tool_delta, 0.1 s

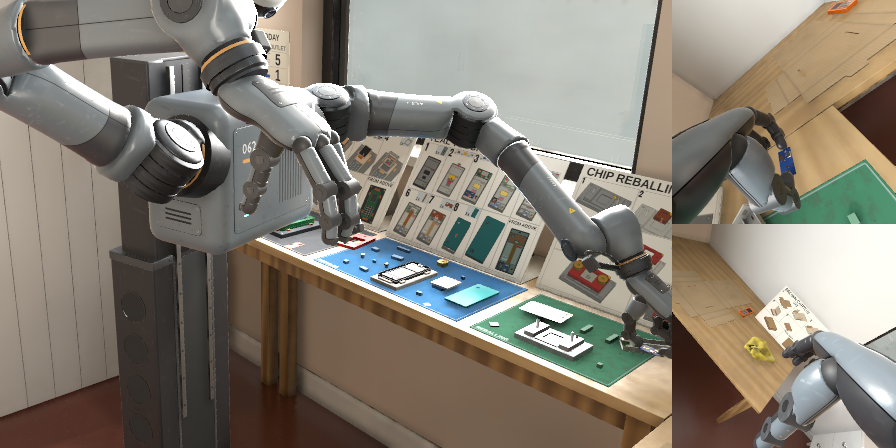R -32 230 718, 1 100 0, 85 -1 -53, 96, tips 17 -13 122, 29 106 123, 6 107 125, -18 107 121. L 569 616 1191, 1 100 0, -71 1 70, 18, tips 17 -22 108, 26 -69 109, 6 -45 65, -13 -42 58. Base. Camera 667, 1 32 95, 100 -3 0

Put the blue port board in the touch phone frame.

R500499500500500500500t500500500 L525535465500500500485t500498499i500504499m500500500r500501501 B500500500
